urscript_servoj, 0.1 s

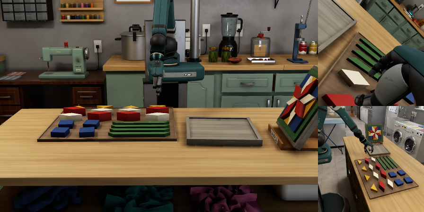R joints 12 12 132 -1 0, 513 -80 126, 0 0 -100, 98 -20 0, 28, tips 15 17 124, 15 77 125, 6 44 74. Torso joints 653. Base. Camera 2085 -189 506, -96 7 -27, 7 100 -1
servoj([0.2074, 0.2130, 2.3030, -0.0199, -0.0075])
rq_move(180)
set_thumb([0.015, 0.017, 0.124])
set_index([0.015, 0.077, 0.125])
set_middle([0.006, 0.044, 0.074])
set_torso([0.653])
set_base([0.000, 0.000, 0.0000])

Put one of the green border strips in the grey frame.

servoj([0.2078, 0.2078, 2.2940, -0.0059, -0.0078])
rq_move(193)
set_thumb([0.015, 0.023, 0.124])
set_index([0.015, 0.073, 0.125])
set_base([0.000, 0.000, 0.0004])
